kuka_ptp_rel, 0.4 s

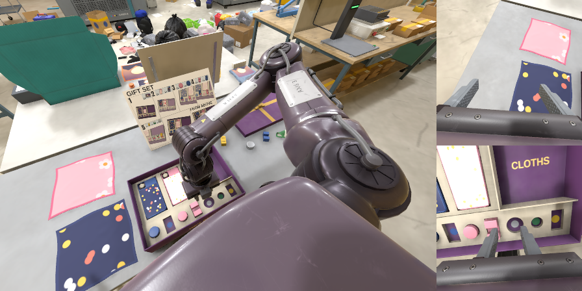R joints 91 44 -115 130 -70 -15 8, 308 -150 111, 0 0 -100, -25 -97 0, 40. L joints 1 -1 27 134 66 -107 -87, 411 403 237, 64 0 -77, 0 -100 0, 110. Torso joints 815. Base. Head -41 53. Camera 110 -48 698, 45 -40 -80, -66 -75 0

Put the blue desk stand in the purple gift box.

R: PTP_REL {A1 3.35, A2 17.88, A3 -3.95, A4 0.16, A5 1.64, A6 0.65, A7 -13.36}
R: GRIP(42.8)
L: PTP_REL {A1 0.06, A2 -0.18, A3 0.08, A4 -0.11, A5 0.08, A6 0.12, A7 -0.28}
SET_torso({t1 0.8})
